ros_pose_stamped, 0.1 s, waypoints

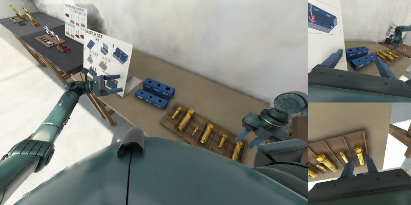R 203 -400 67, -21 21 -95, -71 -70 0, 34. L 571 105 130, 15 -99 -6, -99 -15 0, 98. Base. Head -9 52. Camera 104 -11 523, 62 -9 -78, -15 -99 0
right_pose: {position: {x: 0.2030, y: -0.4005, z: 0.0674}, orientation: {x: -0.911, y: 0.383, z: 0.141, w: 0.057}}
right_gripper: {position: 0.0336}
left_pose: {position: {x: 0.5715, y: 0.1054, z: 0.1298}, orientation: {x: 0.552, y: -0.474, z: 0.521, w: 0.447}}
left_gripper: {position: 0.0981}
base: {forward: 0.0000, left: 0.0000, turn_left: 0.000}
head: {pan: -0.149, tilt: 0.900}

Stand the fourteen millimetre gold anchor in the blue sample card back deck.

right_pose: {position: {x: 0.1940, y: -0.3906, z: 0.0288}, orientation: {x: -0.912, y: 0.380, z: 0.141, w: 0.057}}
right_gripper: {position: 0.0291}
left_pose: {position: {x: 0.5715, y: 0.1054, z: 0.1298}, orientation: {x: 0.555, y: -0.468, z: 0.525, w: 0.444}}
base: {forward: 0.0002, left: -0.0002, turn_left: 0.000}
head: {pan: -0.146, tilt: 0.898}
